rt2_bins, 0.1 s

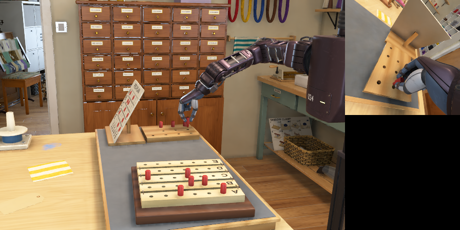R 404 -387 100, 0 0 -100, 97 -24 0, 7, tips 14 29 104, 20 49 105, 5 48 106, -8 33 53, -17 33 47. Base. Camera 683 905 480, -16 -95 -27, -99 16 2

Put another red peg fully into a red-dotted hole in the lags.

0 135 147 135 128 128 139 255 128 128 128 128 128 128 128 128 128 128 128 128 128 128 128 128 128 128
